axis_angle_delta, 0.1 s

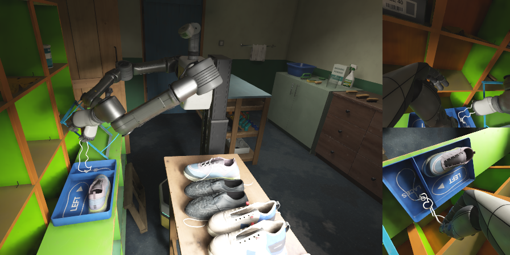R 699 136 247, 64 -44 -62, 0 81 -58, 0, tips 18 48 134, 18 57 136, 7 49 68, -11 47 60. L 581 427 475, 7 -76 -64, -100 -9 0, 71, tips 11 -7 134, 25 -95 135, 6 -94 135, -11 -95 132. Base. Camera 333 1328 869, -19 -88 -43, -98 19 5

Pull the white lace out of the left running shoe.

right position: -0.9 0.0 -4.3; rotation: 0.48 0.22 -0.85 2.9; thumb: 0.5 4.0 -2.4; index: 0.9 -4.4 -2.9; middle: 0.0 0.0 0.0; ring: 0.0 -0.1 0.0
left position: 0.0 0.0 0.0; rotation: -0.35 -0.17 -0.92 0.1; gripper: 7.1; thumb: 0.0 0.0 0.0; index: 0.0 0.0 0.0; middle: 0.0 0.1 0.0; ring: 0.0 0.0 0.0
base: 0.0 0.0 0.0
